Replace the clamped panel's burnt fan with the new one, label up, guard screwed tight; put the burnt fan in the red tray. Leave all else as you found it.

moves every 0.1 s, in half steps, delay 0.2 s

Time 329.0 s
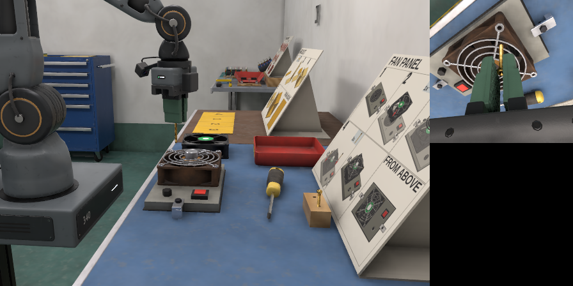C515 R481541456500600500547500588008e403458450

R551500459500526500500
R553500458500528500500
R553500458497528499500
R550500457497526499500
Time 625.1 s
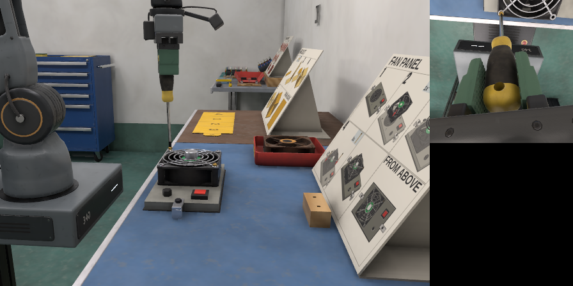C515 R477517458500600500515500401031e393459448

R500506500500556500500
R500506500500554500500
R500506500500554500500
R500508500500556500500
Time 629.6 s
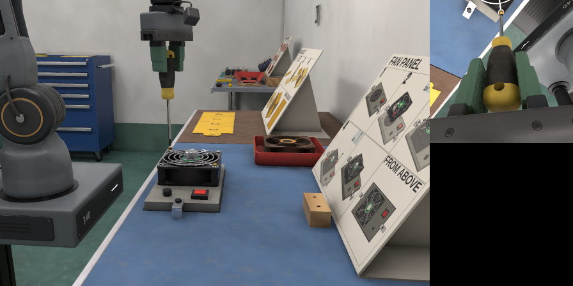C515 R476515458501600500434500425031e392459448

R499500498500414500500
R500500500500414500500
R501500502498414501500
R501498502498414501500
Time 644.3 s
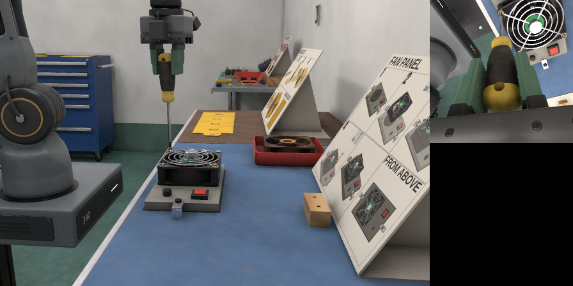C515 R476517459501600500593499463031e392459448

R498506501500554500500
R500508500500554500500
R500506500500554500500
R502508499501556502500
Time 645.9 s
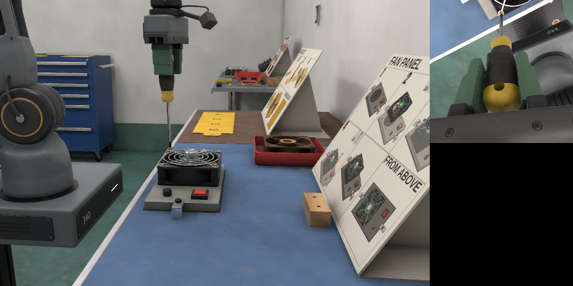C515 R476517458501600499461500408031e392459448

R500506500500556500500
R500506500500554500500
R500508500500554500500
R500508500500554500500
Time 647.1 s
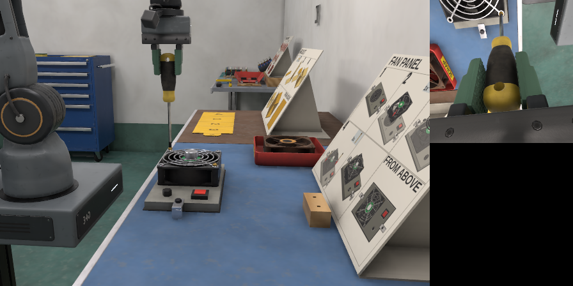C515 R476517458500600500400500504031e392459448

R500498500500514500500
R500496500500498500500
R500498500500492500500
R500498500500492500500
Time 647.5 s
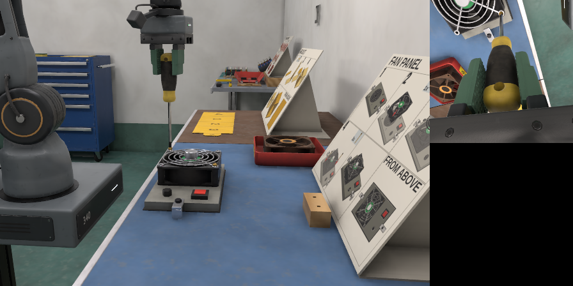C515 R476517458500600500403500525031e392459448

R500496500
R500494500
R500494500
hold
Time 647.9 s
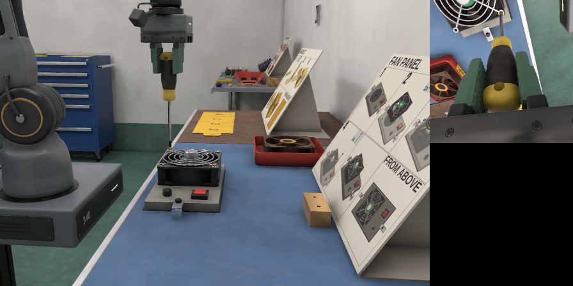C515 R476516458500600500402500521031e392459448

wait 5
R500498500
R500498500500480500500
R500498500500446500500
R499500498500424500500
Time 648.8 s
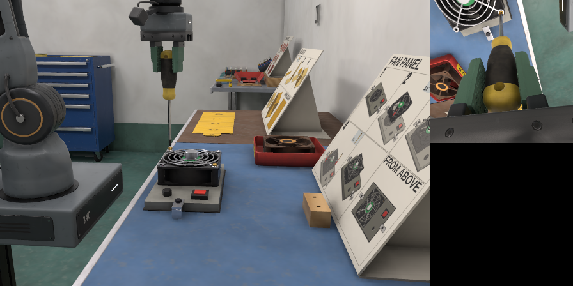C515 R476516458500600500402500522031e392459448

R499500498500416500500
R499500498500414500500
R499500498500414500500
R501500502498414501500
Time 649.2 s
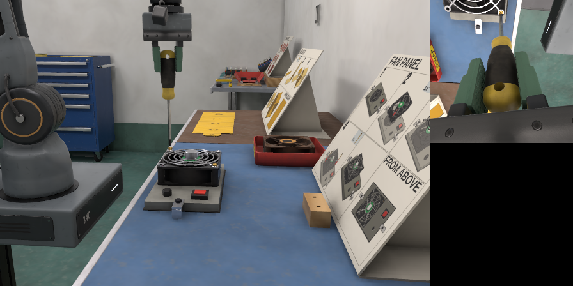C515 R476515458501600500404500472031e392459448

R501500502498416501500
R500500500500416500500
R504500499501414502500
R500498500500412500500
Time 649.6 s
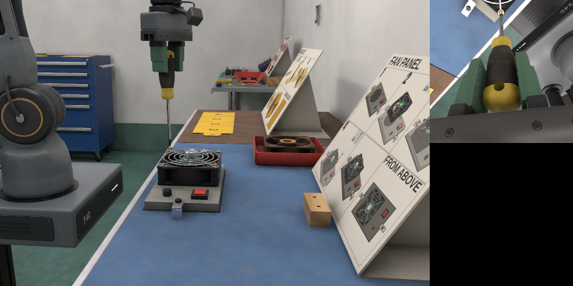C515 R476515458501600499439500420031e392459448

R500498500500414500500
R500498500500416500500
R502500499500414500500
R500502500500414500500
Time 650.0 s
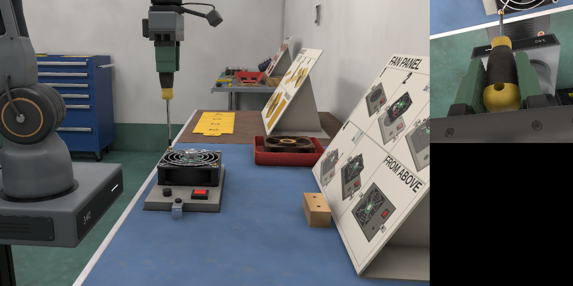C515 R476515458501600500499500400031e392459448

R498500501500414500500
R500500500500414500500
R501500497500412500500
R501500497500414500500
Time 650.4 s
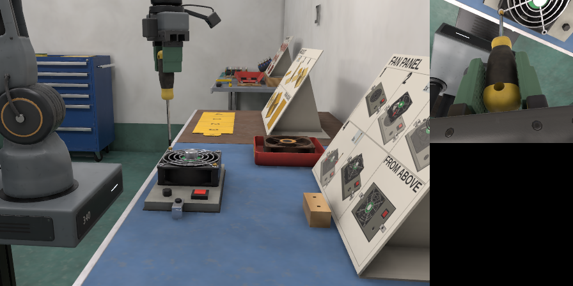C515 R476515458500600500559500419031e392459448

R500500500500414500500
R500498500500434500500
R497498499499468498500
hold
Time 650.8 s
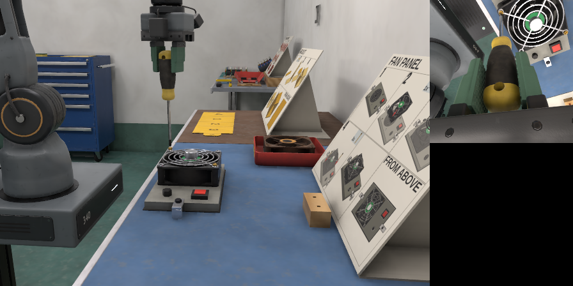C515 R477516458500600501596500471031e392459448

R498500501
hold
hold
hold
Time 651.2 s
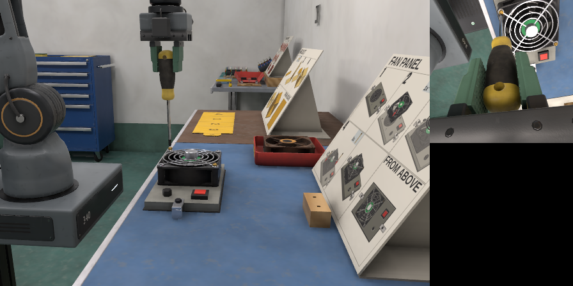C515 R476516458501600500599499485031e392459448

R500500500
R500502500
R500504500
R500504500
R500504500
R500504500
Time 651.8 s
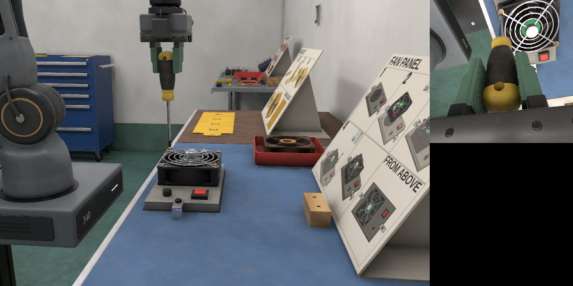C515 R476516458501600500599499485031e392459448

R500506500
hold
R500506500
hold
R500504500
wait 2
R500506500
hold
R500508500
R502508499501510502500
R502508499501532502500
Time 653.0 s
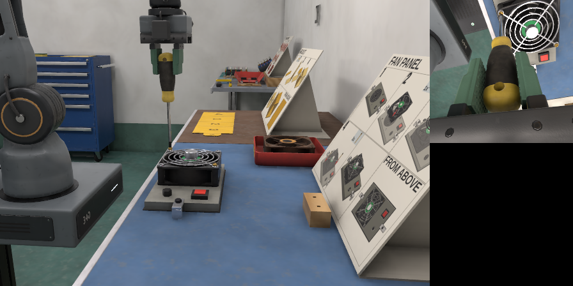C515 R476517458501600500599499485031e392459448

R502508499501548502500
R498506501500554500500
R499506503498556501500
R498506501500554500500
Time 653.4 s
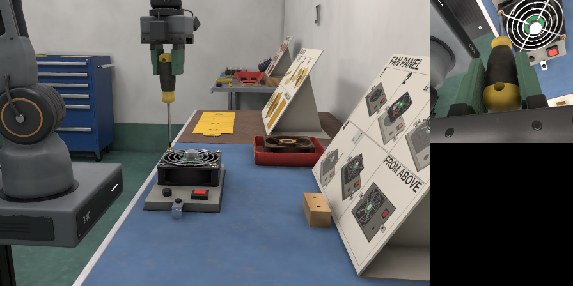C515 R476517458501600501594500466031e392459448

R502506499501554502500
R502508499501554502500
R502508499501554502500
R498508501500554500500
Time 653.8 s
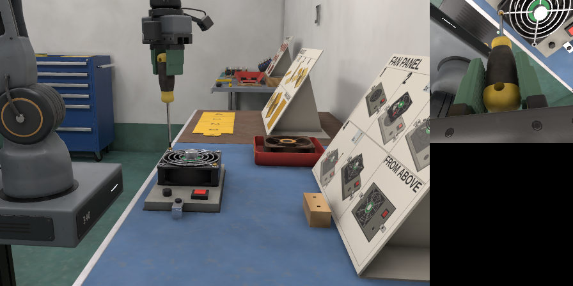C515 R476517458501600500573499431031e392459448

R498506501500556500500
R498506501500554500500
R502508499501554502500
R502508499501554502500
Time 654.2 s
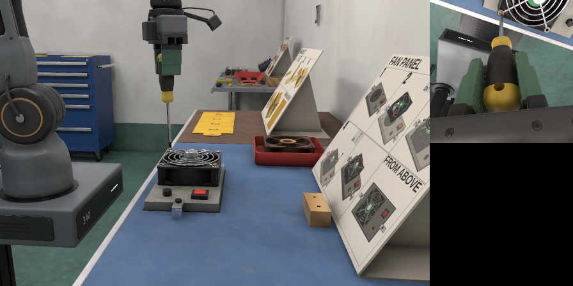C515 R476517458501600500540499408031e392459448

R498508501500554500500
R498506501500556500500
R498508501500554500500
R502508499501554502500
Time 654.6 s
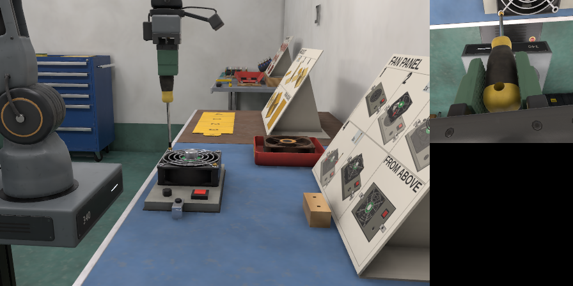C515 R476517458501600500501500400031e392459448

R502508499501554502500
R502506499501556502500
R498508501500556500500
R500508500500554500500
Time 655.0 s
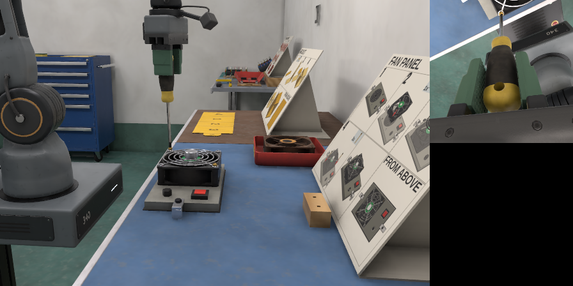C515 R476517458500600500462500407031e393459448

R500506500500554500500
R502506499501554502500
R500508500500554500500
R500508500500554500500
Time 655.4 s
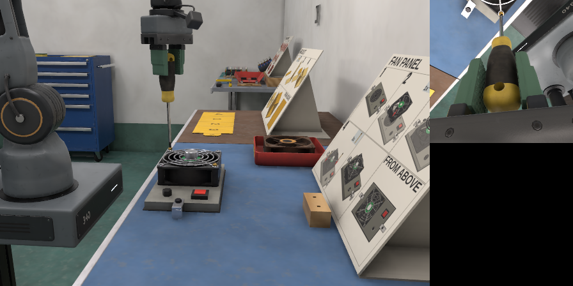C515 R476517458500600500429500430031e392459448

R500508500500554500500
R500506500500556500500
R500506500500556500500
R500508500500554500500
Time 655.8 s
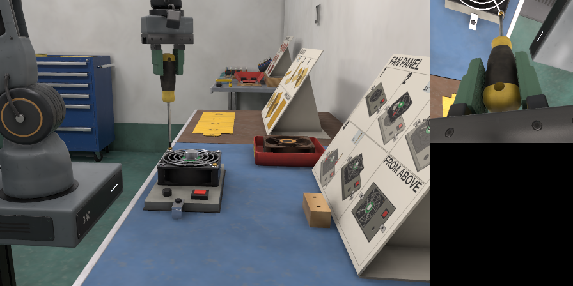C515 R476517458500600500407500463031e392459448

R500508500500554500500
R500508500500554500500
R500502500500540500500
R498498501500514500500
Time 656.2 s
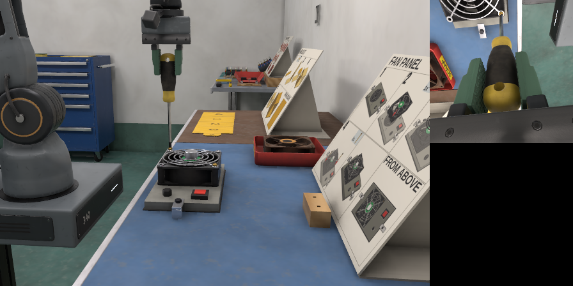C515 R476517458500600500400500502031e392459448

R498496501500498500500
R498496501500492500500
R502498499501492502500
R504498499
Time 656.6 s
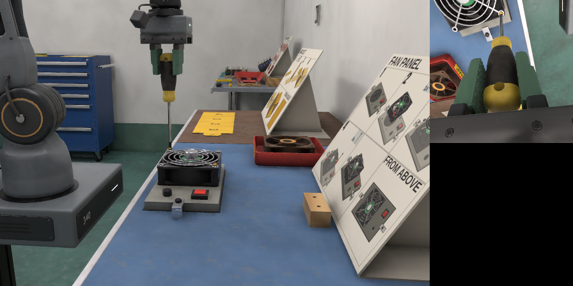C515 R475517458501600499402501518031e392459448

R502496499
R500494500
hold
R500498500
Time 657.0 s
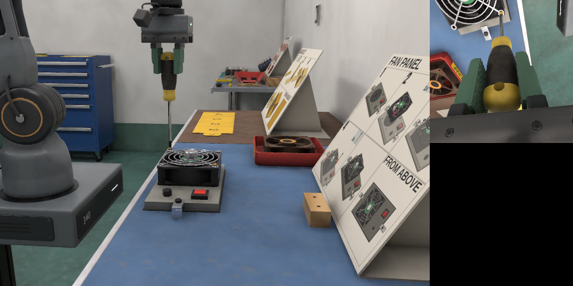C515 R476516458500600500401500515031e392459448

hold
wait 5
R500498500500480500500
R500498500500446500500
R500500500500424500500
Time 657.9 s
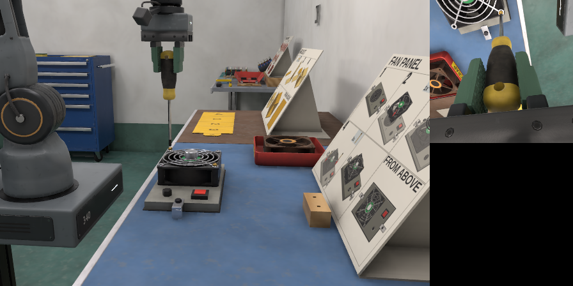C515 R476516458500600500401500515031e392459448

R500502500500416500500
R500500500500414500500
R500500500500414500500
R500500500500414500500
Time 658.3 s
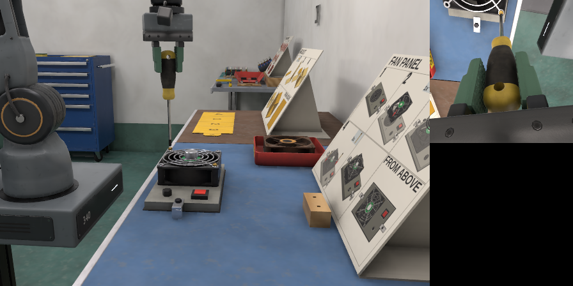C515 R476516458500600500406500466031e392459448

R497500499500416500500
R497498499500414500500
R500498500500414500500
R502500499500414500500
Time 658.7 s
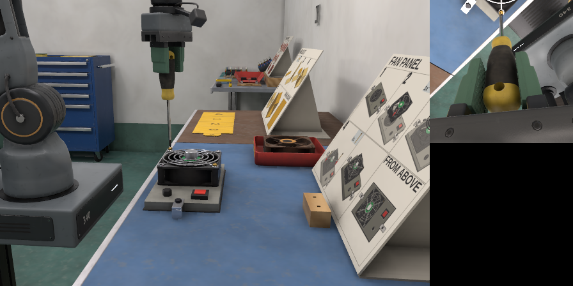C515 R476516458500600500445500416031e392459448

R500500500500414500500
R500498500500414500500
R502498499500414500500
R502500499500414500500
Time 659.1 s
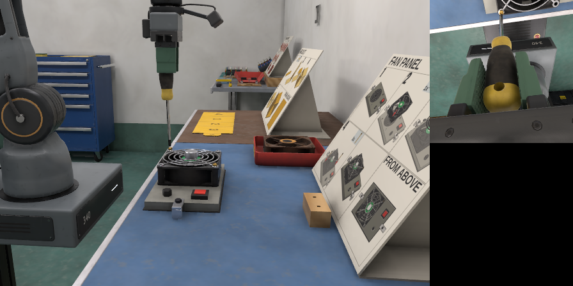C515 R476516458500600500506500400031e392459448

R500500500500414500500
R498500501499414498500
R498500501499416498500
R501500502498414501500
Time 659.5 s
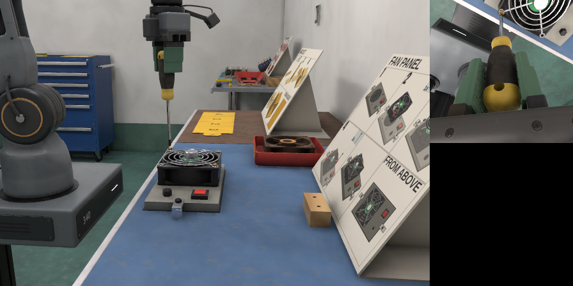C515 R476516458500600500565500424031e392459448

R503498501498414501500
R502498499500434500500
R500500500500468500500
hold
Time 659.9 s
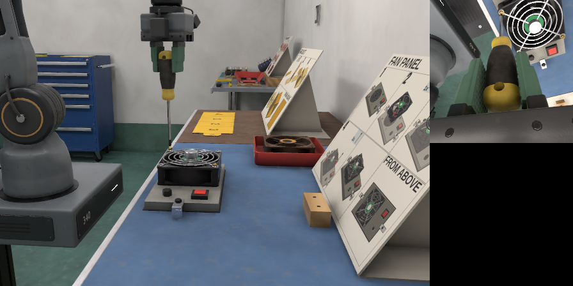C515 R476516459500600500598500478031e392459448

hold
hold
R500498500
hold
hold
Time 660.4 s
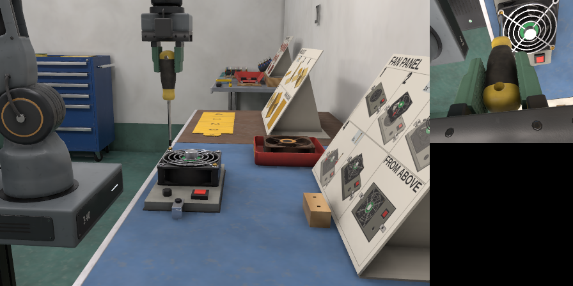C515 R476516459500600500600500492031e392459448

hold
hold
R499500498500498500500
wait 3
R498500501
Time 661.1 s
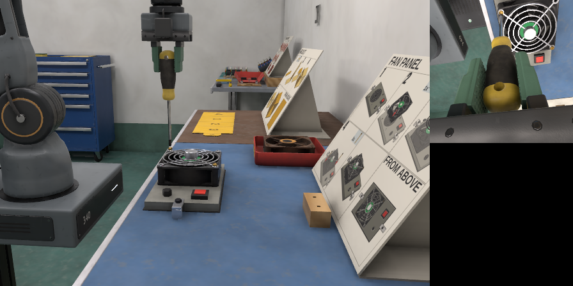C515 R476516459500600500600500493031e392459448

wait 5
R502500499
hold
R501500497
hold
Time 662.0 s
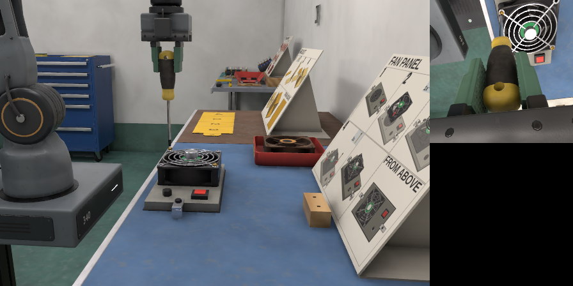C515 R476516459500600500600500493031e392459448

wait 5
R500500500
R500502500
R500504500
R500504500
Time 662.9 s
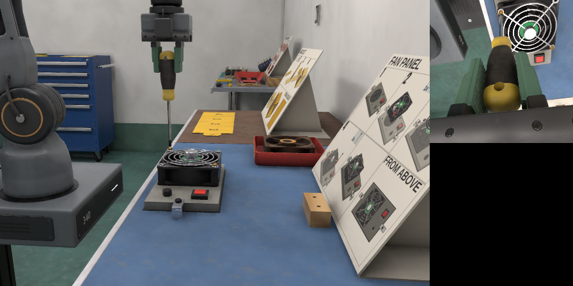C515 R476516459500600500600500493031e392459448

R501504502
R501504502
R500504500
R500506500
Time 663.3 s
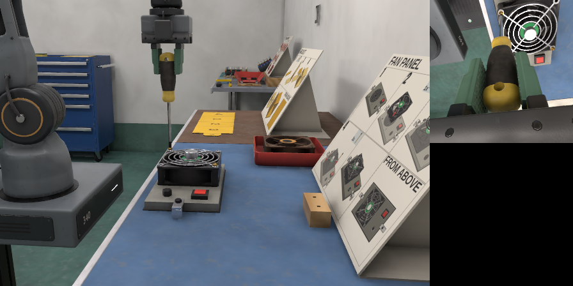C515 R476517459500600500600500493031e392459448

hold
R500504500
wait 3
R500506500
hold
R500508500
R500508500500512500500
R500508500500534500500
R500506500500548500500
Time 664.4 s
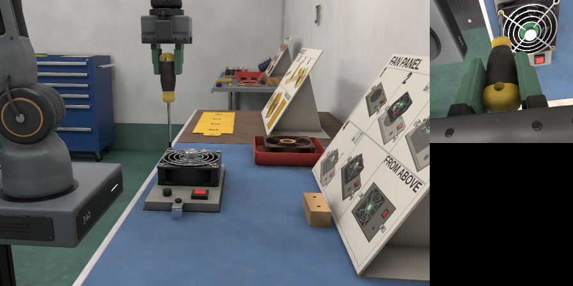C515 R476517459500600500600500493031e392459448

R497506499502554499500
R497506499502554499500
R502506499501554502500
R502508499501554502500
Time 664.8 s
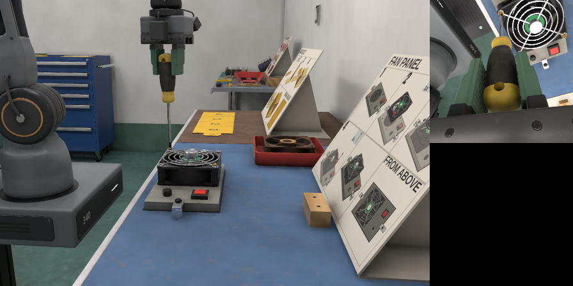C515 R476517459501600500593499463031e392459448

R502508499501556502500
R500508500500556500500
R498506501500554500500
R500506500500554500500
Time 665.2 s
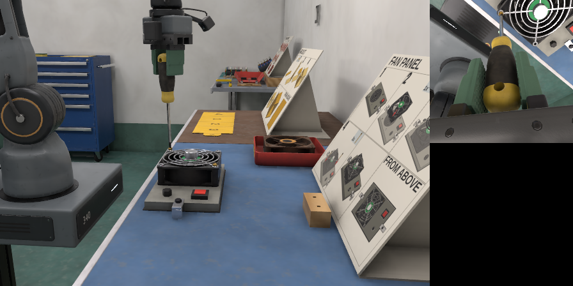C515 R476517458501600500571500429031e392459448

R501508502500554500500
R502508499501554502500
R501508502500556500500
R501506502500556500500
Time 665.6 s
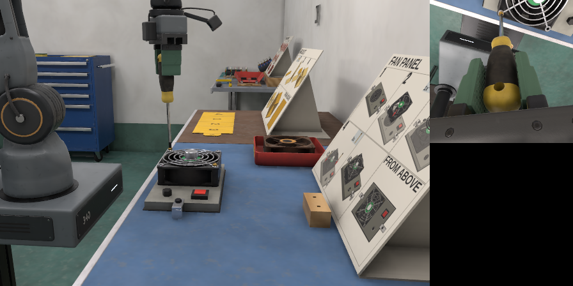C515 R476517458501600500538499407031e393459448

R499506498502554499500
R499508498502554499500
R501506502500554500500
R501506502500554500500
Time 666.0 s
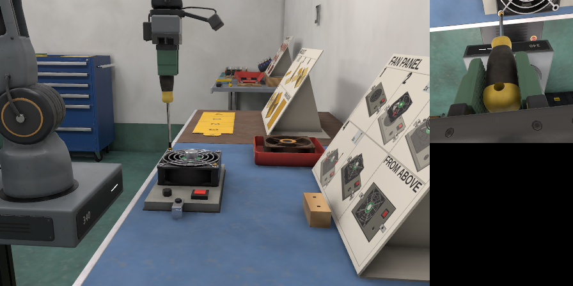C515 R476517458500600500498500400031e393459448

R499508498502554499500
R499508498502556499500
R502506499501556502500
R502506499501554502500
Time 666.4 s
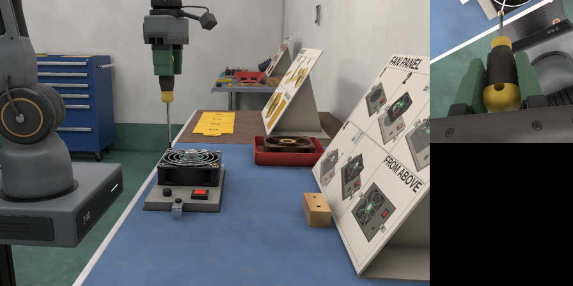C515 R476517458501600500460500409031e392459448

R500508500500554500500
R500508500500554500500
R500506500500554500500
R500508500500556500500
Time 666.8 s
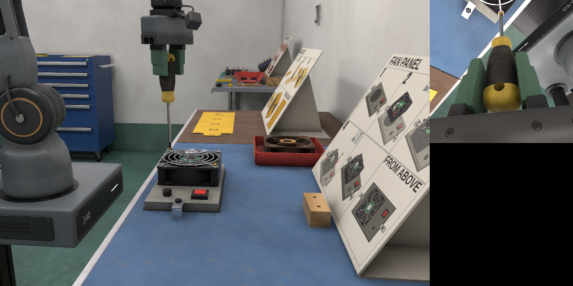C515 R476517458500600500427500432031e393459448

R500506500500556500500
R500508500500554500500
R500508500500554500500
R500506500500554500500
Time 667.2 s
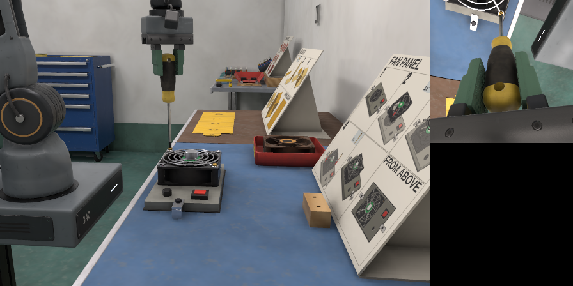C515 R476517458500600500406500466031e392459448

R500506500500554500500
R500502500500542500500
R500498500500516500500
R500496500500498500500
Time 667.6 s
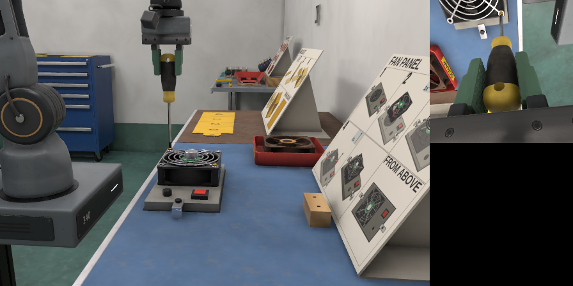C515 R476517458500600500400500505031e392459448

R500498500500492500500
R500498500500492500500
R500496500
R500494500
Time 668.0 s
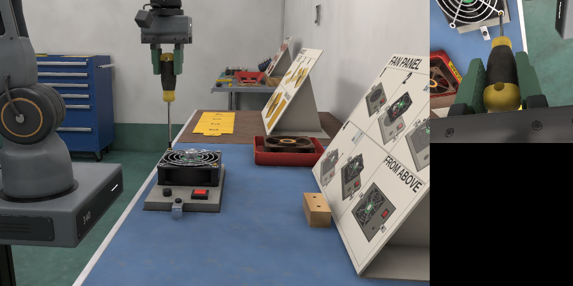C515 R476517458500600500400500509031e392459448

hold
R500496500
hold
hold
